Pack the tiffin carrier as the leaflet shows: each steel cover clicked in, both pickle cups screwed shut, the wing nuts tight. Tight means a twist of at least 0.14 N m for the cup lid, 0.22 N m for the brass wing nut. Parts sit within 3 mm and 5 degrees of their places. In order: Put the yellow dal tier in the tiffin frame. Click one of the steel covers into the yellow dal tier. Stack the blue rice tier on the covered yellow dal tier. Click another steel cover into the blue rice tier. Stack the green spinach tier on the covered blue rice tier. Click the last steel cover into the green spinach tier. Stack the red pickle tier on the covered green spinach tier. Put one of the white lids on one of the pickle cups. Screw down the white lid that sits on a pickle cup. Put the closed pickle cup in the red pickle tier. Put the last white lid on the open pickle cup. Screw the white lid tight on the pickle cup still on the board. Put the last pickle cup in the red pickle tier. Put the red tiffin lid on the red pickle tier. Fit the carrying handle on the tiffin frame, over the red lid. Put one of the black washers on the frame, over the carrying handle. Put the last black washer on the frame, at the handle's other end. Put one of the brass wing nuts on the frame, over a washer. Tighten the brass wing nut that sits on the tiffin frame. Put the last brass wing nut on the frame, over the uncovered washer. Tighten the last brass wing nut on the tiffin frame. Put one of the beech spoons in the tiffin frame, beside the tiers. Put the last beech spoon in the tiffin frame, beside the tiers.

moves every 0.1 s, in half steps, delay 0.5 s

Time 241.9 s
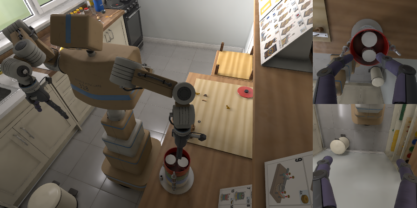C548 R373642371500600500595500468126t500426646i500574647e349578427 L513671340499600500478500402044t500530646i500469647e467589369

L570558534498490499500
L560576528498490499500
L552584525498490499500e558550493
L548586524500490497500e555552496
L548588524500490497500
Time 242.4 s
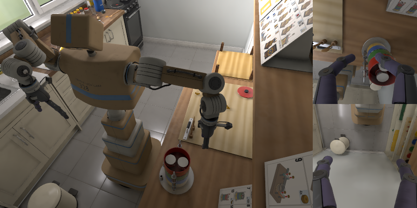C548 R373642371500600500595500468126t500426646i500574647e349578427 L539673350499600500487500401040t500529646i500472646e488591370

L548588524500490497500
L549584522498490499500
L558576527498490499500
L570562531498490499500
L580540535498490499500
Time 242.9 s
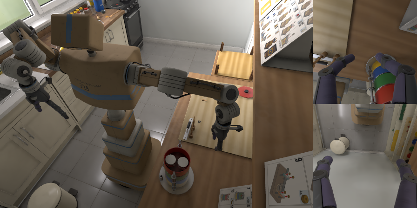C548 R373642371500600500595500468126t500426646i500574647e349578427 L556693357499600500496500400042t500530646i500472646e505603368

L586522540500490497500
L570508531497492497500
L549500522497494497500
L524496512
L508496506
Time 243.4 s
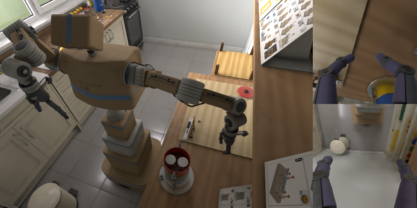C548 R373642371500600500595500468126t500426646i500574647e349578427 L571715363499600500505500400042t500530646i500472646e522619374

hold
hold
hold
B496501500
B488502500
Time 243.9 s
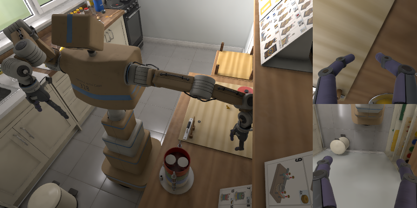C548 R373642371500600500595500468126t500426646i500574647e349578427 L588719370499600500512500401042t500530646i500472646e536629389

B480503500
L498496509 B472504500
B464506500
B457507500
B451508500
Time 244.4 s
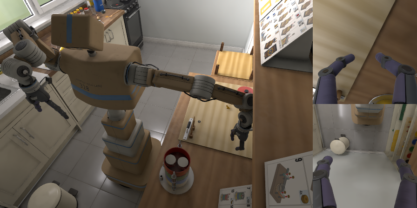C548 R373642371500600500595500468126t500426646i500574647e349578428 L588719370500600500512500401042t500530646i500472646e536629390

B444509500
B440510500
B436510501
B431511501
B430511500
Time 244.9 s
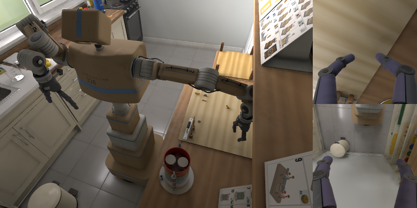C548 R381642386500600500595500468126t500426646i500574647e357578443 L596719385500600499512499401042t500530646i500472646e544629404

B429511500
B429511500
B429511500
B430511501
B434511501
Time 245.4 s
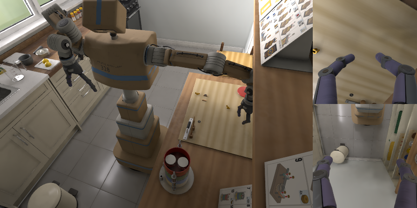C548 R396642416500600500595500468126t500426646i500574647e372578472 L611719415500600499512499401042t500530646i500472646e559629434

B439510500
B443509500
B449508500
B455507500
B463506500
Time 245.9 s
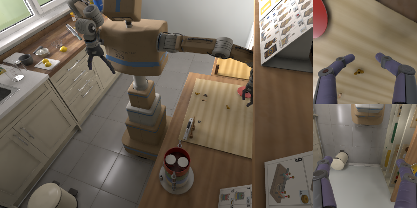C548 R414642449500600500595500469126t500426646i500574647e390578505 L629719449500600499512499401042t500530646i500472646e576629467

B470505500
B478504500
B486502500
hold
hold
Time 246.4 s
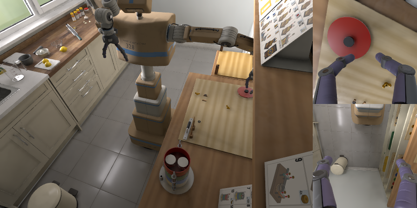C548 R427642476500600500595500469126t500426646i500574647e403578531 L642719475500600499512499401042t500530646i500472646e590629493

hold
hold
hold
hold
hold
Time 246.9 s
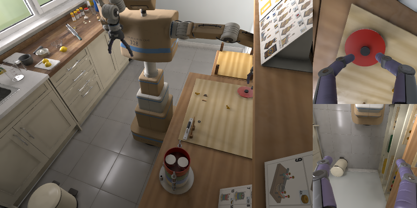C548 R432642485500600500595500469126t500426646i500574647e408578540 L647719484500600499512499401042t500530646i500472646e595629502

hold
L490516502
L486536501
L487546503501500498500
L492546504
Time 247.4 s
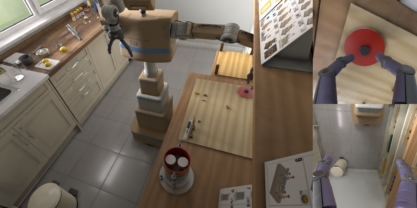C548 R432642485500600500595500469126t500426646i500574647e408578540 L647719484500600499512499401042t500530646i500472646e595629503

L493534505
L496520505
L497506503
hold
L497498503
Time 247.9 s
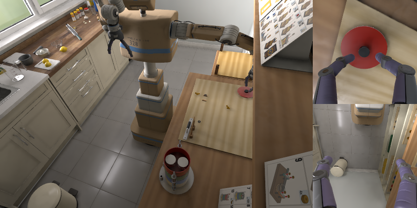C548 R432642484500600500595500469126t500426646i500574647e408578540 L645726483500600500512500401042t500530646i500472646e594632501

Lt500494500i500505500
Lt500488500i500511500
Lt500488500
Lt500489500i500512500
Lt500496498i500506498
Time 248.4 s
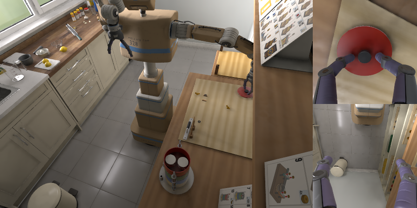C548 R432642484500600500595500469126t500426646i500574647e408578540 L645732484500600500512500401042t500530646i500471646e594635501

Lt500492496i500514494
Lt500487494i500521491
Li500520492
Lt500486495i500521492
hold
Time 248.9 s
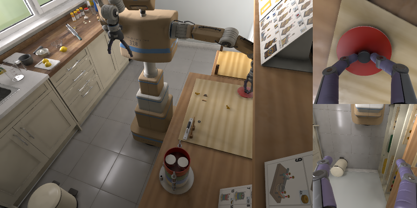C548 R432642484500600500595500469126t500426646i500574647e408578540 L645731484501600500512500401023t500519647i500479647e594635501

hold
L487480500
L474462494502498501500
L445456478500496500500t500491497i500514496
L419462467500496500500t500493497i500512496
L405468461500496500500t500491497i500514496
L402470461502494501500t500489496i500517494
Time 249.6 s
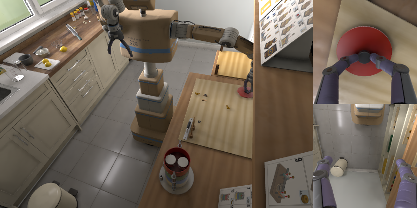C548 R432642484500600500595500469126t500426646i500574647e408578540 L645732484500600500512500401021t500518645i500481646e594635501

L402470461500494503500t500488495i500519493
L404468460500494503500t500486494i500521491
L410462462
L410452462502496501500
L419438467502494501500t500486495
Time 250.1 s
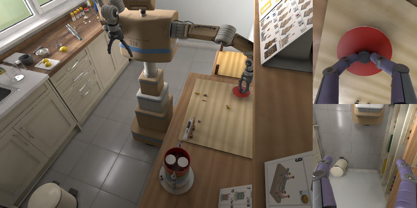C548 R432642484500600500595500469126t500426646i500574647e408578540 L630724477501600500515499401021t500518645i500480646e581623486

L426428470502494501500e436442502
L430422471500494503500
L433420471499496502500
L433418471500496500500
L433418474502494501500
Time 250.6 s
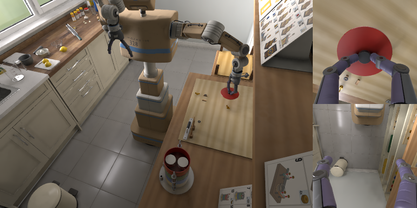C548 R432642484500600500595500469126t500426646i500574647e408578541 L605715466501600500520500402020t500518645i500481646e560611475

L435420475502494501500
L435418472
L435420472499496502500
L436422474499494502500
L448436481
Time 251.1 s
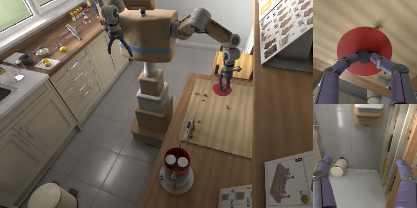C548 R432642484500600500595500469126t500426646i500574647e408578540 L587695457501600500524499403020t500518645i500481646e541595478

L465454486502498501500
L482476493
hold
L497496503
hold
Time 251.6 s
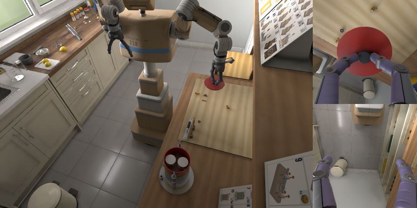C548 R432642484500600500595500469126t500426646i500574647e408578540 L570675450500600499529499404020t500518646i500481646e528584487

hold
B502500500
B505499500
B509498500
B513498500
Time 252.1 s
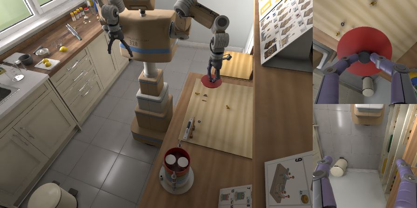C548 R432642484500600500595500469126t500426646i500574647e408578540 L565669447500600500530500405020t500518646i500481646e526582489

B517498500
B521497500
B525496500
B528496500
B531495499
